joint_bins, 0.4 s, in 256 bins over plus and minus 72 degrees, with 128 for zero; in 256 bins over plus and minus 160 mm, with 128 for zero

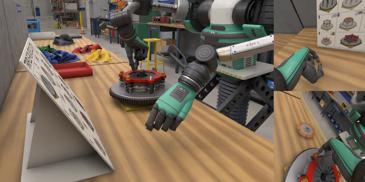R joints 109 16 -107 78 119 -112 -155, 447 -81 119, -1 1 -100, -81 -58 0, 1, tips 16 36 125, 17 58 126, 6 45 63, -10 43 55, -22 42 50. L joints 107 76 -117 112 44 -46 103, 554 326 50, 24 -33 -91, -81 -59 1, 2, tips 18 -34 106, 19 -57 107, 6 -45 63, -10 -43 56, -22 -42 51. Torso joints 229. Base. Camera 796 820 342, -35 -88 -32, -93 37 -1

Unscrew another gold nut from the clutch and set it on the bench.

128 128 128 128 128 128 128 0 128 128 128 128 128 128 128 128 128 128 128 128 128 128 128 138 118 121 119 149 126 77 0 128 128 128 128 128 128 128 128 128 128 128 128 128 128 128 129 128 128 128
